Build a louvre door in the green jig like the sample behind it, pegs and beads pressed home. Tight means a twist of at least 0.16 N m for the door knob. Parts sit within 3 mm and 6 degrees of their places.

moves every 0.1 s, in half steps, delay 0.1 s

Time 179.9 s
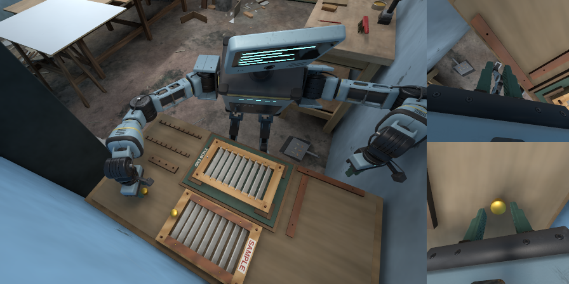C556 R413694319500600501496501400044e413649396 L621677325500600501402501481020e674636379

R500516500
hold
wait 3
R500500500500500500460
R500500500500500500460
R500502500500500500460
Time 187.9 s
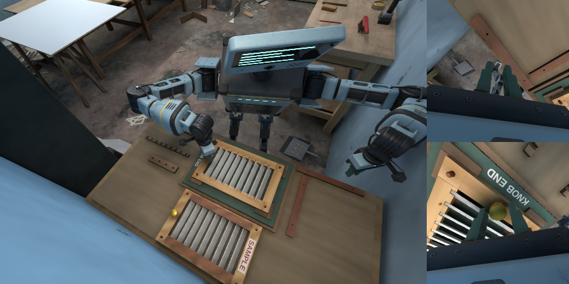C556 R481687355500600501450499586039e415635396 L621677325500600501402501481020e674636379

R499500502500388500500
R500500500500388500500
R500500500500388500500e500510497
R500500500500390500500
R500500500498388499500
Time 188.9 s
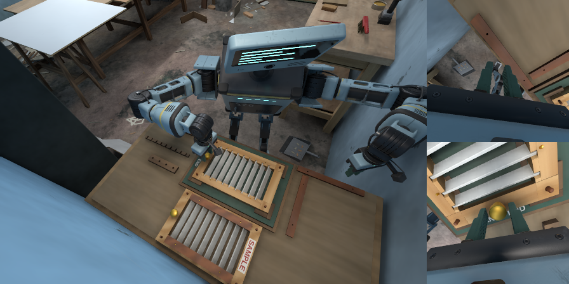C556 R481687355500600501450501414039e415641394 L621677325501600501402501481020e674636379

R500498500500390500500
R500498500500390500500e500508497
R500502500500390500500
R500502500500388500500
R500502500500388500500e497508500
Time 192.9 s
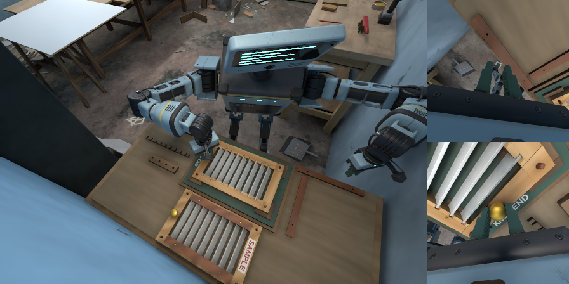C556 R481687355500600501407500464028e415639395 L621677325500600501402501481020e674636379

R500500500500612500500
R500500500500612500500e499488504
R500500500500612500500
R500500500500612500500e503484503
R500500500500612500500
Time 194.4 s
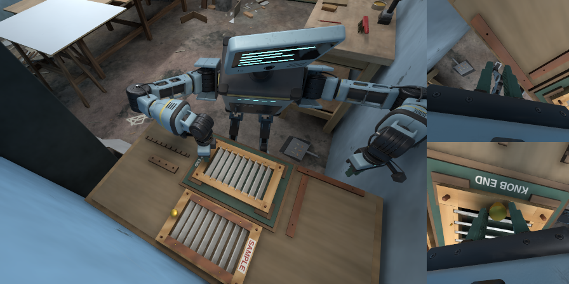C556 R481687355499600501503499600039e415633396 L621677325501600501402501481020e674636379

R500500500500492500500
R500500500500454500500
R500500500500412500500
R500500500500392500500e498508499
R500502500500388500500
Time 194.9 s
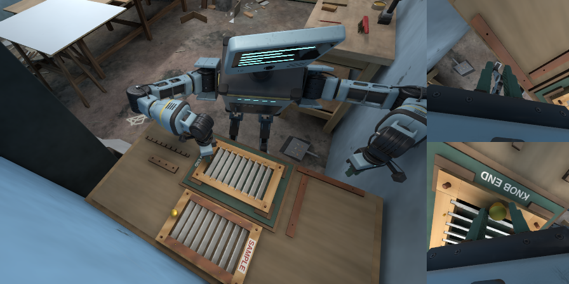C556 R481687355499600501469499595039e415634396 L621677325500600501402501481020e674636379

R500500500500390500500
R500500500500388500500
R500500500500388500500e498508499
R500500500500390500500
R500500500500388500500
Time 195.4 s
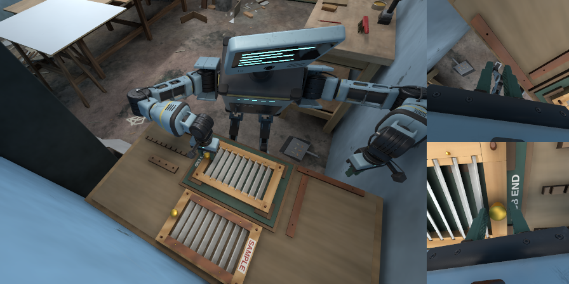C556 R481687355499600501402499521039e415637395 L621677325500600501402501481020e674636379

R500500500500388500500e500510497
R500500500501388498500
R500500500501388498500
R500502500498388499500e501508498
R500500500498388499500
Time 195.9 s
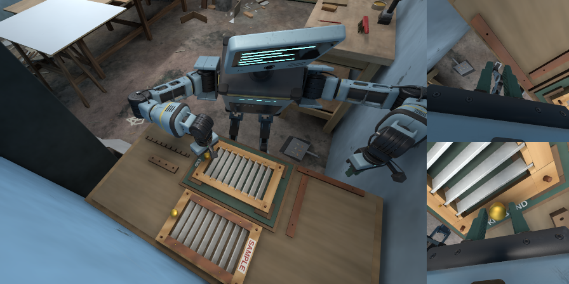C556 R481687355500600501433501426039e415640394 L621677325501600501402501481020e674636379

R500500500500390500500
R500500500500390500500e498508499
R500500500500388500500
R500500500500388500500
R500500500500390500500e498506499
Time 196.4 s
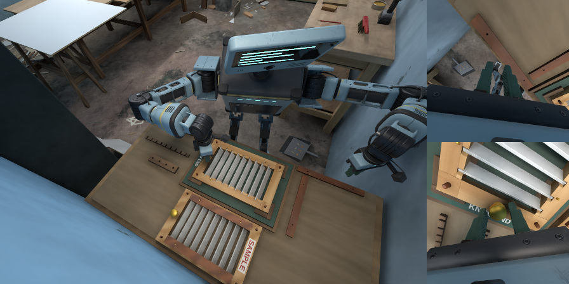C556 R481687355500600501530501405039e415643394 L621677325500600500402501481020e674636379

R500500500500390500500
R500500500500388500500
R500500500500388500500e503506497
R500500500500390500500
R500502500500390500500
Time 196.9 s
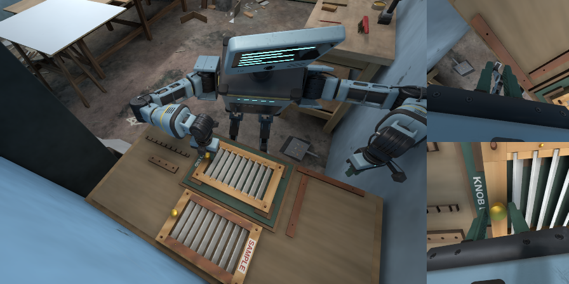C556 R481687355499600501598501479039e415645393 L621677325500600500402501481020e674636379

R500502500500388500500
R500500500500396500500e501502498
R500500500500434500500
hold
hold
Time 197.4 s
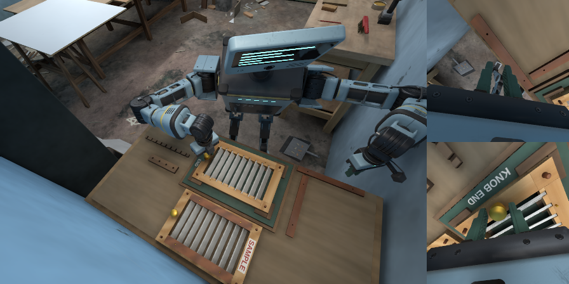C556 R481687355499600501577500564039e415647393 L621677325501600501402501481020e674636379

hold
R500500500500500500461
hold
hold
hold
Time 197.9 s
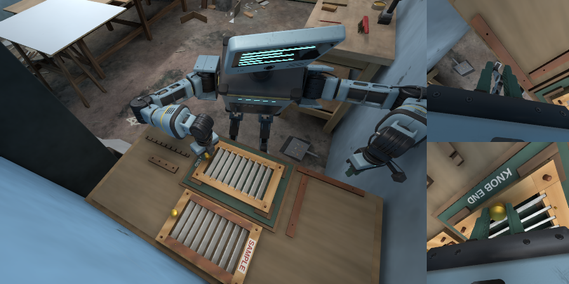C556 R481687355499600501576500565029e415647393 L621677325500600500402501481020e674636379

R500500500500526500500
R500500500500570500500
R500500500500600500500
R500500500500608500500e496490505
R500500500500612500500
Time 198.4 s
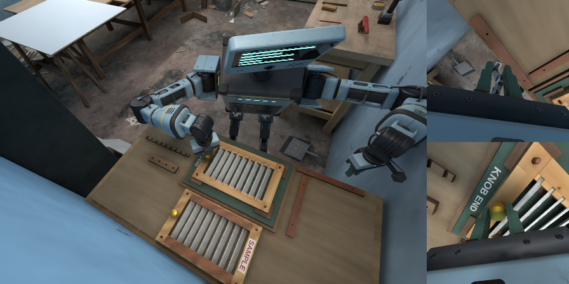C556 R481687355499600501597501526028e415647393 L621677325501600501402501481020e674636379

R500500500500612500500
R500500500500612500500e497490503
R500500500500612500500
R500500500500612500500
R500500500500612500500e501486506
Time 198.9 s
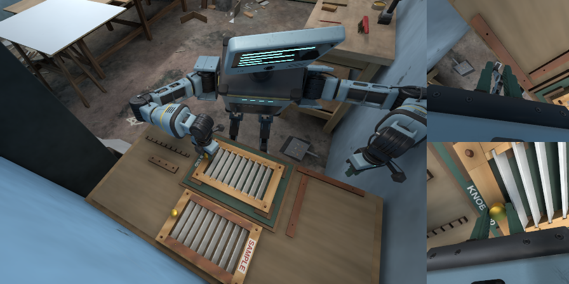C556 R481687355499600501571501429028e415644393 L621677325501600501402501481020e674637379

R500500500500612500500
R500500500500612500500
R500500500500610500500
R500500500500612500500e500488503
R500500500500612500500
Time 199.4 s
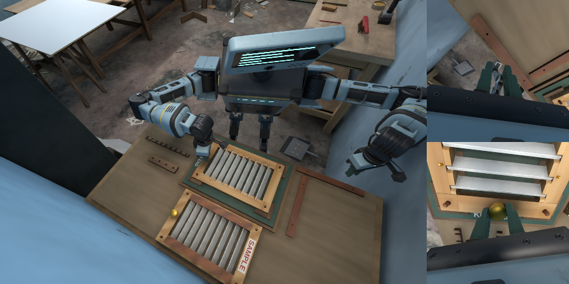C556 R481687355500600501474501403028e415642394 L621677325501600501402501481020e674637379

R500500500500610500500
R500500500500610500500e502490501
R500500500500612500500
R500500500500612500500
R500500500501612498500e499488504
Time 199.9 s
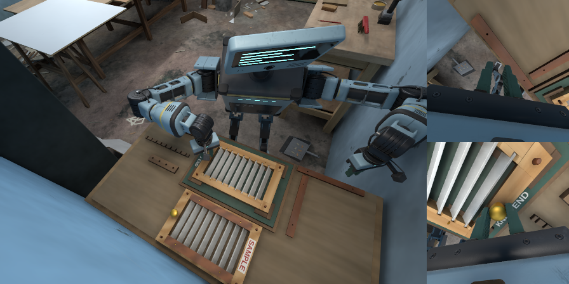C556 R481687355500600500404500474028e415639395 L621677325501600501402501481020e674636379

R500500500500612500500
R500500500500612500500
R500500500500610500500e502484504
R500500500500610500500
R500500500500612500500
